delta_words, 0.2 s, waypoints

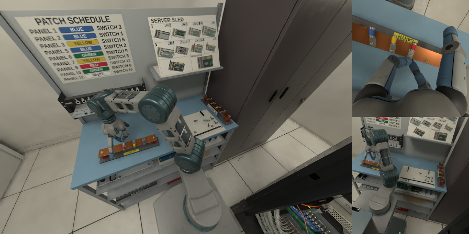R -317 564 390, 0 100 0, -100 0 8, 0, tips 0 -8 157, 105 0 152, 0 8 158, -105 0 152. Base. Camera 675, 0 70 71, 100 0 0

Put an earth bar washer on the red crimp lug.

R down 4 near 1t500504498i501500499m500493496r499500499 B500500500
